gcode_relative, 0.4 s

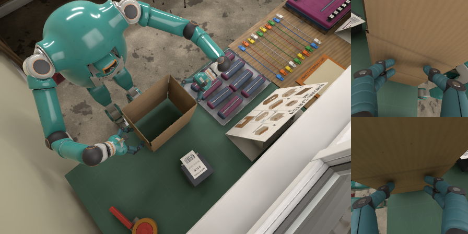R 521 -114 173, -5 71 -70, 98 -9 -16, 61, tips 0 -40 146, 12 38 146, -12 38 146. L 516 192 171, -15 -87 -47, -88 -9 46, 59, tips 0 38 145, 12 -38 147, -12 -38 147. Base. Camera 864 -148 1096, -30 23 -93, 66 75 -2

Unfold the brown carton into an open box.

T1 G91 G1 X-1.3 Y3.5 Z-24.5 A-0.1 B8.6 C0.1 S63.2
T1 M100 (thumb) 0.0 0.5 -1.5
T2 G91 G1 X-1.1 Y4.5 Z-23.9 A0.0 B9.1 C-0.2 S61.5
T2 M100 (thumb) 0.0 1.6 1.4
